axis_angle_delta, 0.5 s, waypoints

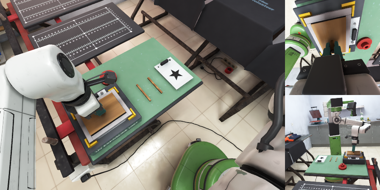R 683 94 132, -4 -11 -99, 94 -34 0, 15. Base. Head -56 63. Camera 477 143 537, 25 -38 -89, -83 -55 0

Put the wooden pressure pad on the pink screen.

position: 0.0 0.0 -0.5; rotation: -0.94 -0.08 -0.33 0.2; gripper: 3.0
